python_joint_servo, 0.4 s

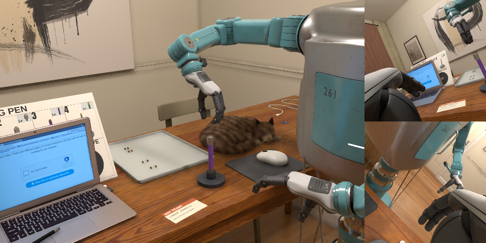R joints 104 87 -103 120 -57 73 103, 324 -317 216, 0 0 -100, -21 98 0, 39, tips 15 20 125, 24 74 125, 6 74 125. L joints 26 52 -67 124 -3 -8 61, 342 27 113, 12 -66 -74, -61 54 -58, 96, tips 15 12 123, 21 -106 124, 4 -106 125. Torso joints 296. Base. Camera 823 566 535, -40 -86 -31, -90 43 -4
right.servo_j([1.815, 1.520, -1.801, 2.086, -0.998, 1.271, 1.792])
right.gripper.move(0.039)
right.move_thumb(0.015, 0.020, 0.125)
right.move_index(0.024, 0.074, 0.125)
right.move_middle(0.006, 0.074, 0.125)
left.servo_j([0.455, 0.914, -1.162, 2.172, -0.057, -0.140, 1.062])
left.gripper.move(0.096)
left.move_thumb(0.015, 0.012, 0.123)
left.move_index(0.021, -0.106, 0.124)
left.move_middle(0.004, -0.106, 0.125)
torso.move(0.296)
base.move(0.000, 0.000, 0.000)

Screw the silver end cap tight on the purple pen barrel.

right.servo_j([1.874, 1.527, -1.715, 2.094, -0.940, 1.376, 1.867])
right.move_thumb(0.016, 0.020, 0.124)
